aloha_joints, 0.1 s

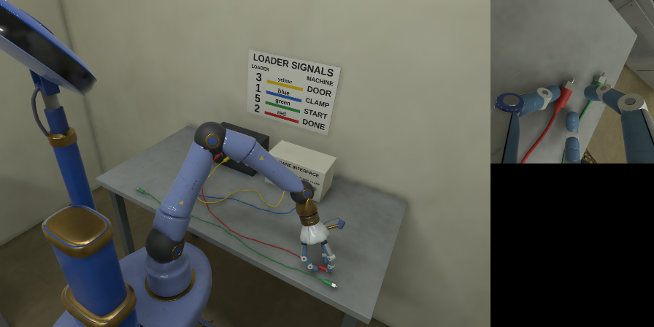R joints 5 29 -47 110 -11 35 139, 336 -406 30, -16 -49 -86, -98 -3 20, 36, tips 0 -26 147, 22 13 147, -22 13 147. Torso joints 394. Base. Camera -400 -539 874, 72 43 -55, 53 -85 3
[0.080, 0.505, -0.818, 1.917, -0.198, 0.617, 2.427, 0.25, 0.000, -0.026, 0.147, 0.022, 0.013, 0.147, -0.022, 0.013, 0.147, 0.394, 0.000, 0.000, 0.000]

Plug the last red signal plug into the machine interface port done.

[0.059, 0.558, -0.829, 1.904, -0.217, 0.636, 2.449, 0.24, 0.000, -0.024, 0.147, 0.021, 0.012, 0.147, -0.022, 0.013, 0.147, 0.394, 0.000, 0.000, 0.000]
